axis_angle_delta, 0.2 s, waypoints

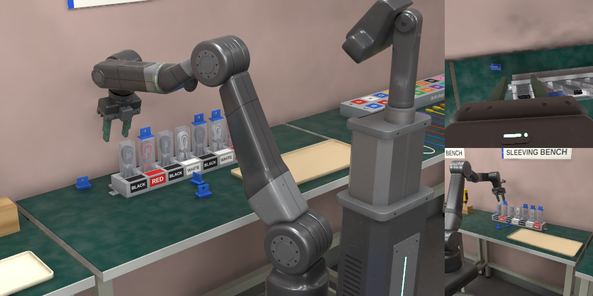R 699 83 155, 34 -1 -94, -2 -100 0, 49. Base. Camera -789 907 739, 73 -59 -35, -63 -77 -1

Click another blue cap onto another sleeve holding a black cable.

position: 2.4 4.3 -3.6; rotation: 0.03 0.08 -1.00 4.0
